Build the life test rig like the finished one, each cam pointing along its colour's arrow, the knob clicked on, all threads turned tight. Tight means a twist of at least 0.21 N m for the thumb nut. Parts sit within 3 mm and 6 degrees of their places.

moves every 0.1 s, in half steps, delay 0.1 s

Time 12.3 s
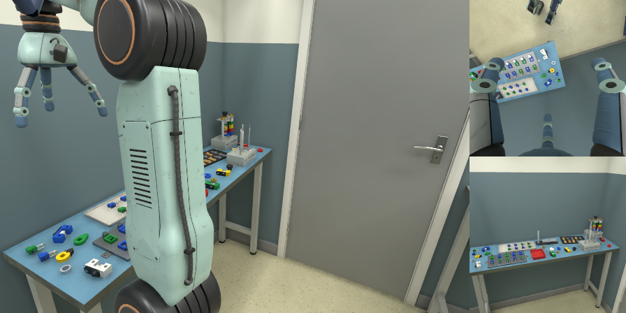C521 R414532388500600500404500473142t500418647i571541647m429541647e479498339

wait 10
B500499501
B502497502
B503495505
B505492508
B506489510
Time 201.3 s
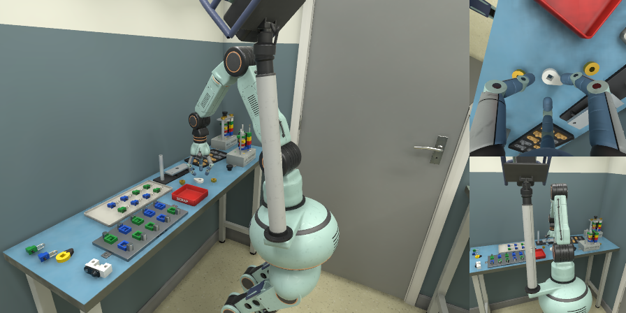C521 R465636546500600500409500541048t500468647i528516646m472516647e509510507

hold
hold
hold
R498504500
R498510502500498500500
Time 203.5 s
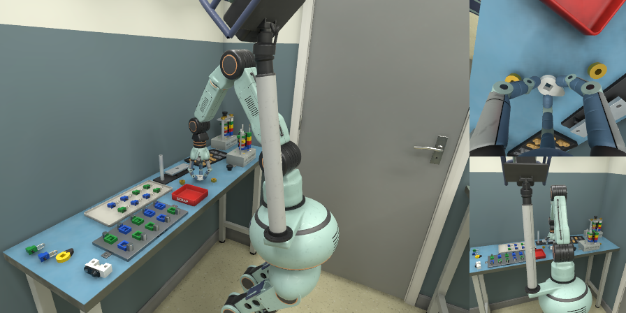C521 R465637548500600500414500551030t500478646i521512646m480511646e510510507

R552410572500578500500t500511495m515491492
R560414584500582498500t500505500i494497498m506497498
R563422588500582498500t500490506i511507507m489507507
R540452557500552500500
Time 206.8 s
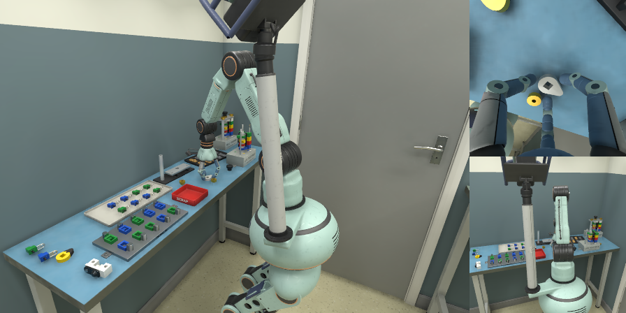C521 R472645554500600500548500588035t500475647i523513647m478513647e506514514

Rt500506497i491495496m510495495
R500502500t500512493i484491491m517490490
Rt500515493i480489489m520489489
Ri481489490m519489490
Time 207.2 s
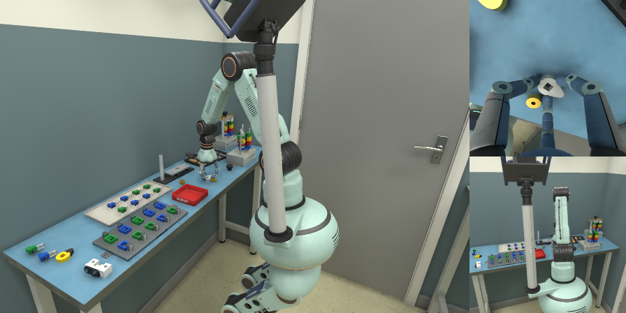C521 R472646554500600500548500588031t500477645i521512646m480512646e506514514

hold
R500498500
R500486500i481490491
R500472502500502500500
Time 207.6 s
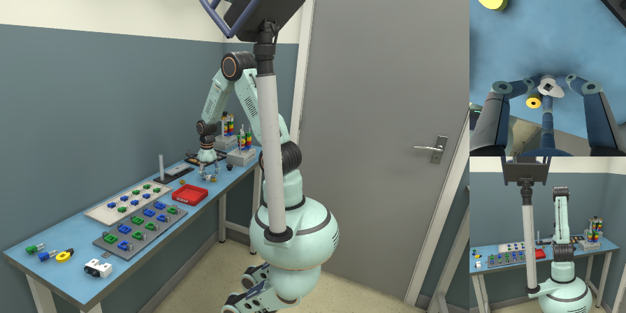C521 R472645554500600500548500588030t500478645i521511646m480511646e507513514

R502448506500506500500
R509424511500512500500
R520404529500516500500
R532394550500520500500
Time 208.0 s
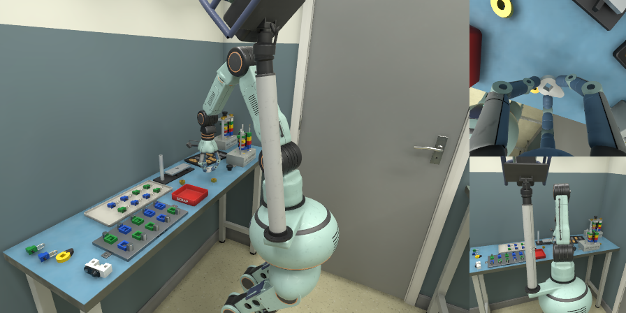C521 R474629557499600500554500584030t500478645i521511646m480511646e515508508

R543398565500522498500
R552404578500522498500
R559418586500522498500
R563424592500522498500
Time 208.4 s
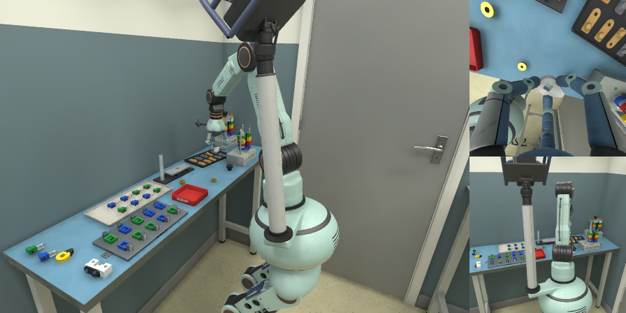C521 R485609572499600500567501574030t500478645i521511646m480511646e522505506

R565430597500522498500
R566434599502522500500
R565438597502522500500
R565440595500520498500
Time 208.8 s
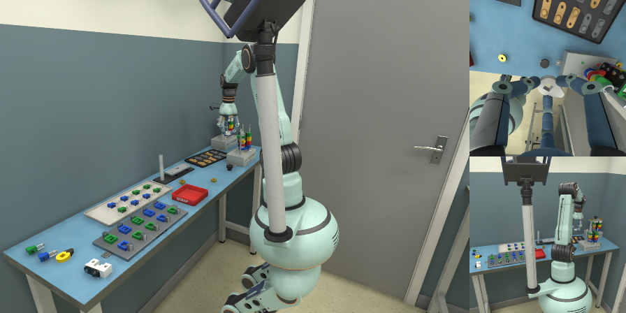C521 R499594593499600500579501562030t500478645i521511646m480511646e524507514

R565442597500520498500
R563446596502520498500
R554456580502518500500
R543472565502514500500
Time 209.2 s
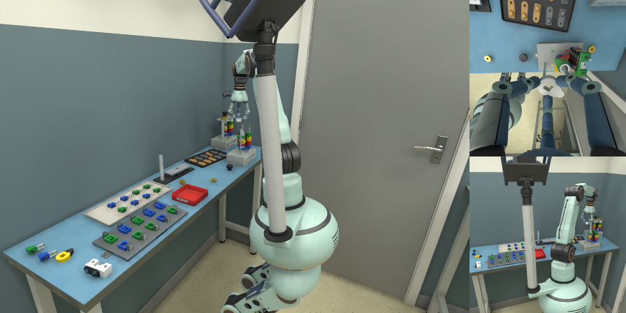C521 R512582613499600500587501550030t500478645i521511646m480511646e527513528

R525500538500510498500
R509520517500508498500
R502524504
R500518500i480491490m518489491
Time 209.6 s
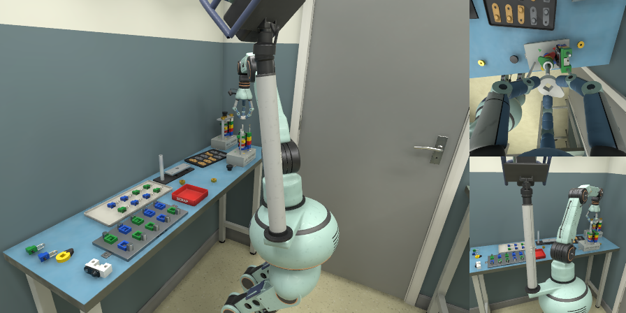C521 R516584618500600500590500545030t500478645i521511646m480511646e528516533

R500512500
hold
hold
R500500498
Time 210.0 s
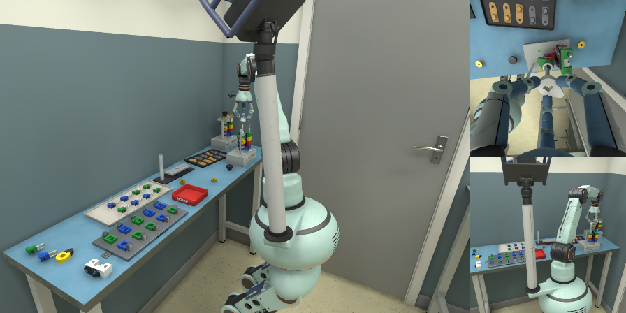C521 R516585618500600500589500545030t500478645i520512646m479511646e528516533

hold
hold
R498508500500502502500
R498516500502502502500
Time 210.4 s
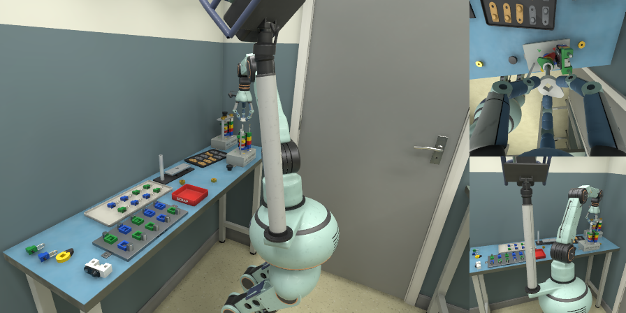C521 R516586618500600500590500544030t500478645i520512646m479511646e528516533

R498520500502502502500
R498522498
R500522500500502502500
R500524500
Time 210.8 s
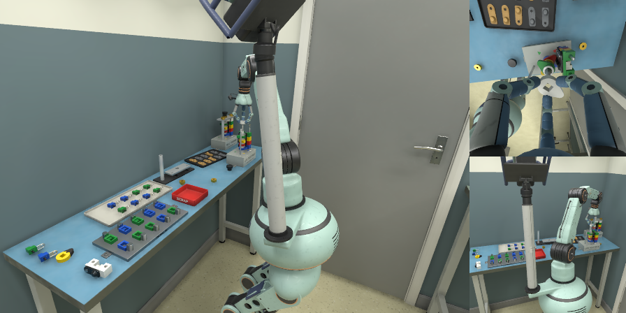C521 R515591618498600501590501543030t500478645i520512646m479511646e528516533

R500528500
R500532500i481489490m519490491
R500530500
R500528500
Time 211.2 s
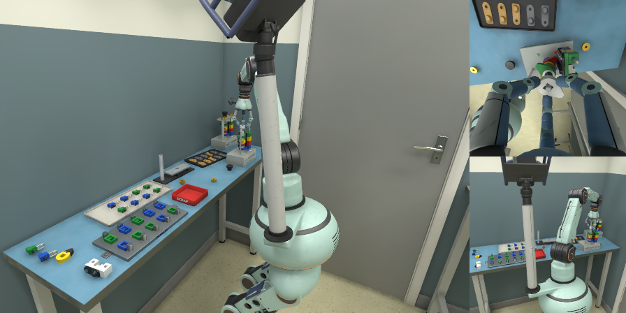C521 R515597618498600501590501543030t500478645i520512646m480511646e528517534

R500524498
R500522500
R500520500
R500516500
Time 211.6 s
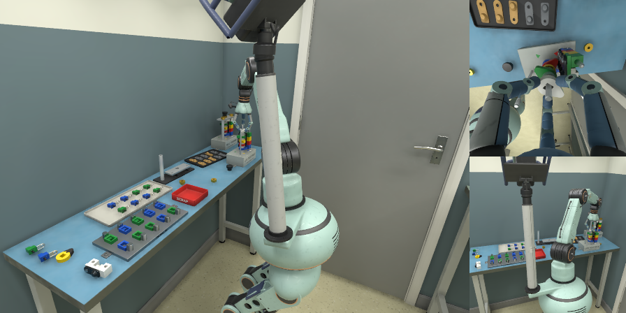C521 R515602618498600501590501543030t500478645i521512646m480511646e527517535

R500510500
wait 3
R500498500t500507497i490495495m510495496
Rt500501500i499500500m501500500
R500498500t500498500i502501500m498501500
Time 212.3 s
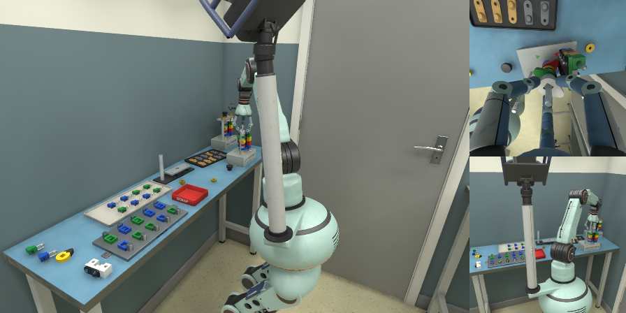C521 R515603618498600501590501543031t500477645i521512646m480512646e527518535

Rt500496500i503502500m497502500
hold
hold
Rt500498500m498501500
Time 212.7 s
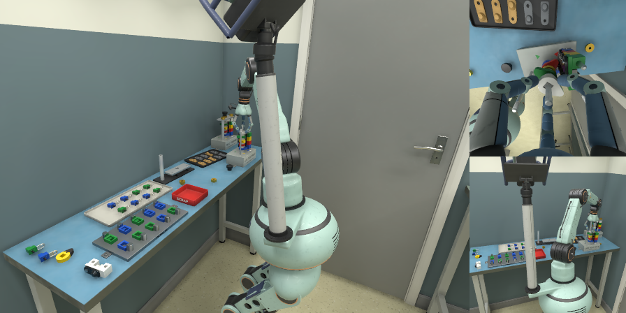C521 R515603618498600501590501543038t500473646i524514646m477514646e527518535

Ri501501500
Rt500498501i501501501m498501500
R500498500t500498501
R500496500
R500494500
R500490500
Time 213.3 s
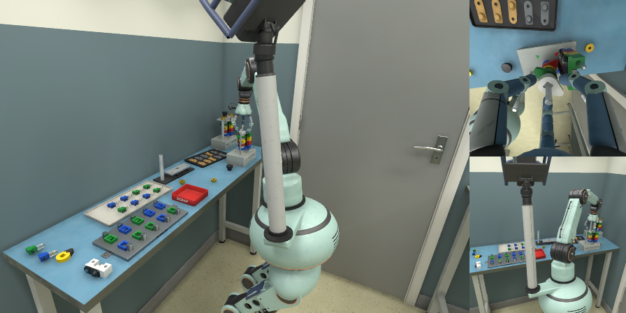C521 R515602618498600501590501543043t500471646i525515647m475515646e527517535

R500480500
R500462500t500496500i503502500m497502500
R500440500
R495434490500498500500
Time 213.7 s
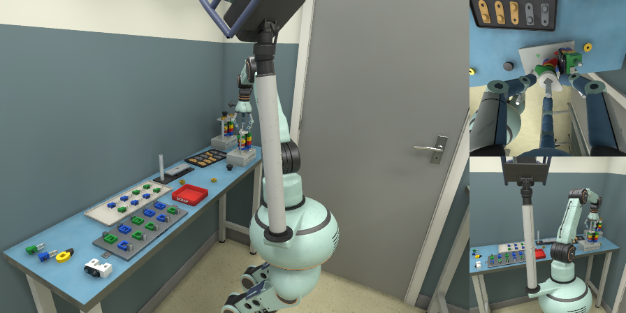C521 R515596618498600501590501543046t500469647i526515647m474515646e528516533

R486444471500496498500
R472468444500492498500
R456490415500490500500
R446506396500488500500
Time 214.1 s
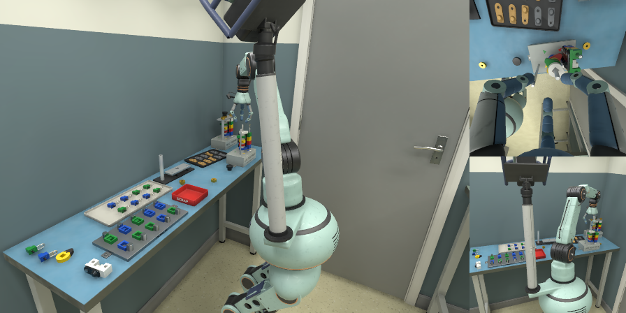C521 R511586610499600501588500547050t500467647i528517647m472517646e527510522

R441516384500486500500
R439522380498486500500
R439524382498488500500
R439524382498486500500
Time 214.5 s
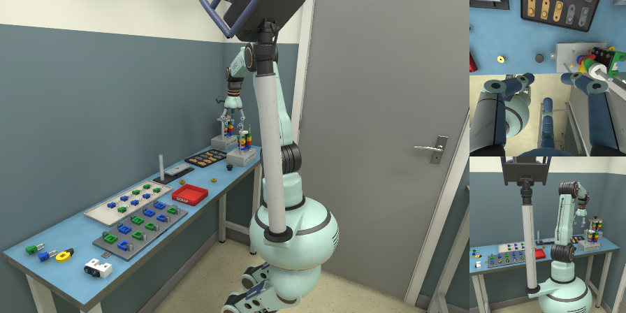C521 R498590585499600502584500555050t500467647i528517647m472517646e527503503

R439522380498486500500
R441520382498486500500
R439522380498486500500
R439524380498486502500
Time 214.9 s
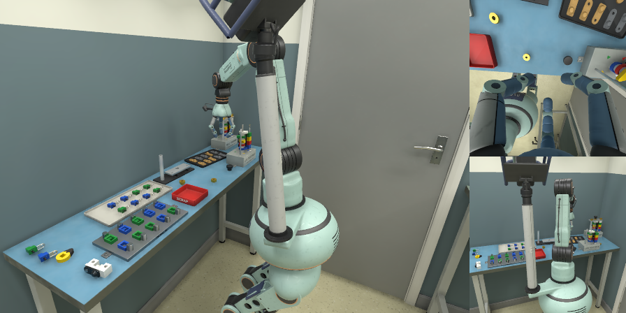C521 R486595559500600501577499563050t500467647i528517647m472517646e531499490

R439522384498486502500
R439522382498486500500
R437522380498486500500
R437522382498488502500
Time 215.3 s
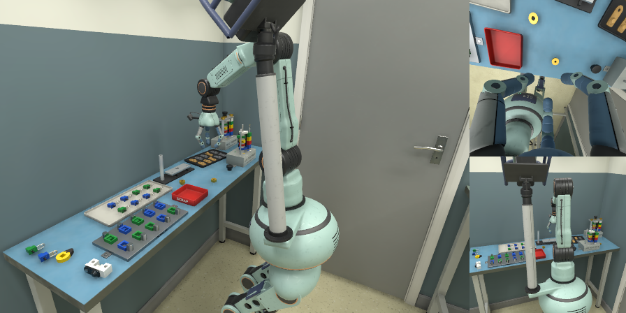C521 R473600533500600502570499571050t500467647i528517647m472517646e535498485

R437522382498488502500
R437524382498486500500
R437524380496486500500
R437522382496486502500
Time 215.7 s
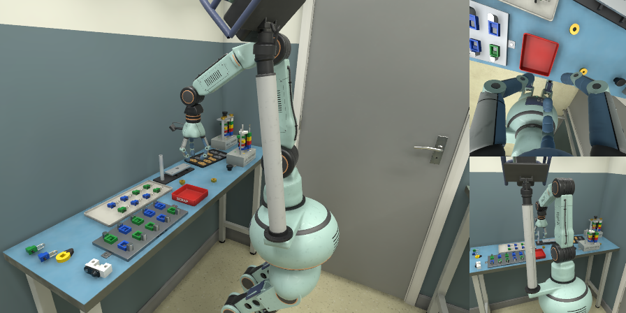C521 R460605508500600502563498578050t500467647i528517647m472517646e531499487

R437524378496486502500
R437524378498486500500
R437524382498486500500
R437524380498486500500
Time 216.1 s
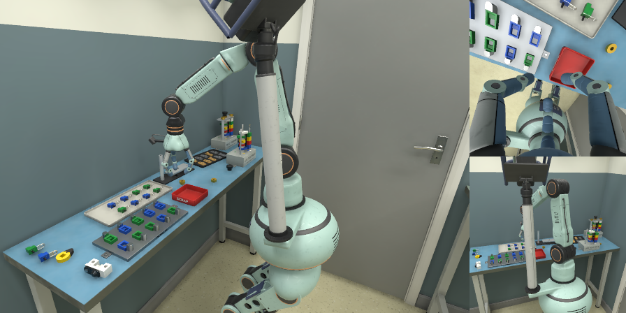C521 R447610482500600502554499584050t500467647i528517647m472517646e519502485

R437524378498488500500
R435524379498486502500
R435524381496486502500
R437524380496486500500
